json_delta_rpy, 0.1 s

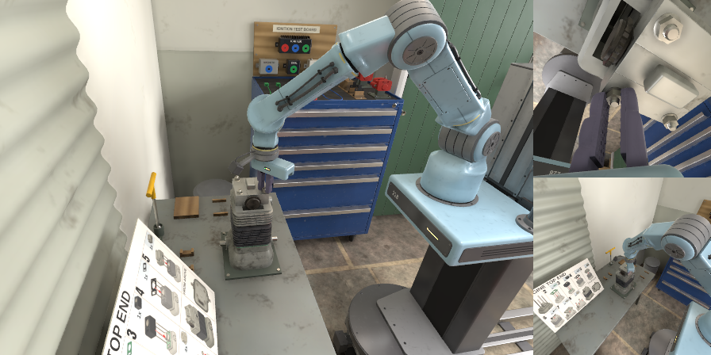R 606 -22 251, 0 0 -100, 70 -72 0, 12. Camera 746 663 691, -18 -84 -51, -98 18 5

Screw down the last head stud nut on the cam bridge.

{"arm": {"position": {"x": -1.3, "y": -1.5, "z": -0.5}, "rotation": {"roll": 0.4, "pitch": 0.0, "yaw": -10.9}, "grip": 0.00}}
